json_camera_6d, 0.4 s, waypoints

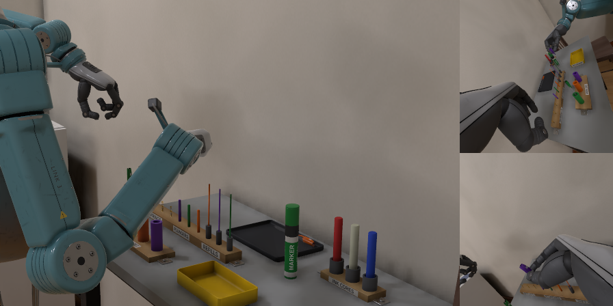R -112 -13 1508, -55 11 83, 82 -12 56, 0, tips 15 38 124, 16 54 125, 7 44 66. L -285 -73 1722, 10 97 23, -97 3 26, 5, tips 18 -32 106, 18 -61 108, 6 -44 75. Base. Camera 1384, 1 -97 -26
{"right": {"position": [-0.112, -0.013, 1.508], "rotation": [-0.165, -0.986, 0.024, 0.819, -0.123, 0.561], "gripper": 0.000, "thumb": [0.015, 0.038, 0.124], "index": [0.016, 0.054, 0.125], "middle": [0.007, 0.044, 0.066]}, "left": {"position": [-0.285, -0.073, 1.722], "rotation": [-0.244, 0.246, -0.938, -0.965, 0.033, 0.260], "gripper": 0.005, "thumb": [0.018, -0.032, 0.106], "index": [0.018, -0.061, 0.108], "middle": [0.006, -0.044, 0.075]}, "base": [0.000, 0.000, 0.000]}

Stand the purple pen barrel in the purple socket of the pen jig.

{"right": {"position": [-0.139, 0.019, 1.499], "rotation": [0.055, -0.975, -0.215, 0.832, -0.074, 0.550], "gripper": 0.000, "thumb": [0.016, 0.043, 0.122], "index": [0.017, 0.047, 0.123], "middle": [0.007, 0.044, 0.065]}, "left": {"position": [-0.284, -0.073, 1.722], "rotation": [-0.244, 0.247, -0.938, -0.965, 0.033, 0.260], "gripper": 0.006, "thumb": [0.018, -0.032, 0.107], "index": [0.018, -0.061, 0.108], "middle": [0.006, -0.044, 0.074]}, "base": [0.000, 0.000, 0.000]}
